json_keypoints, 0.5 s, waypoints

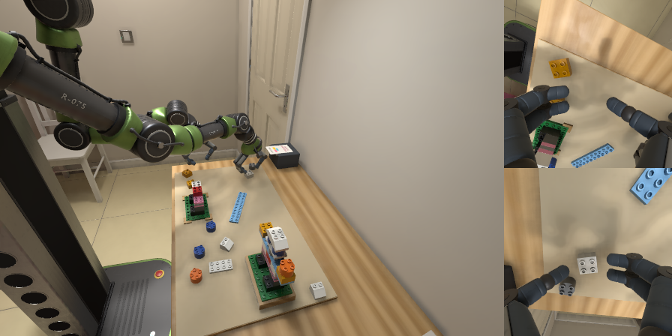R 609 179 53, -1 -1 -100, -95 -30 1, 48, tips 0 -33 129, 12 32 131, -12 32 131. L 402 237 78, -1 -1 -100, 93 36 -2, 48, tips 0 33 129, 12 -32 130, -12 -32 130. Base. Camera 409 -617 601, 21 81 -55, 97 -22 5
{"right": {"points": [610.4, 180.1, 172.6, 642.0, 188.9, 52.2, 576.9, 168.7, 53.0], "thumb": [0.0, -33.2, 129.5], "index": [11.5, 32.2, 131.0], "middle": [-11.5, 31.9, 130.6]}, "left": {"points": [403.5, 237.9, 198.1, 433.7, 248.9, 77.6, 370.2, 224.7, 78.6], "thumb": [0.0, 33.1, 129.3], "index": [11.5, -32.1, 130.4], "middle": [-11.5, -31.7, 130.4]}, "base": [0.0, 0.0, 0.000]}

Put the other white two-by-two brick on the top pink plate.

{"right": {"points": [607.6, 193.4, 169.9, 639.4, 204.3, 49.8, 574.7, 182.4, 50.0], "thumb": [0.0, -33.4, 129.5], "index": [11.5, 31.8, 131.2], "middle": [-11.5, 31.6, 130.8]}, "left": {"points": [402.6, 251.1, 194.2, 433.6, 263.5, 74.1, 370.7, 237.6, 74.4], "thumb": [0.0, 32.3, 129.3], "index": [11.5, -32.7, 130.3], "middle": [-11.5, -31.8, 130.3]}, "base": [0.2, 0.1, 0.000]}
